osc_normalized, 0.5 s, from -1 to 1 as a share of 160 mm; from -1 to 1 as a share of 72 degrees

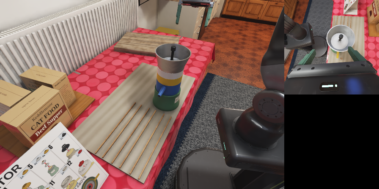R 357 -302 439, 9 56 -83, 99 -16 -1, 110. Base. Camera 458 432 687, 11 -71 -69, -99 -15 0

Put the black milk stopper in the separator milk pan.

done
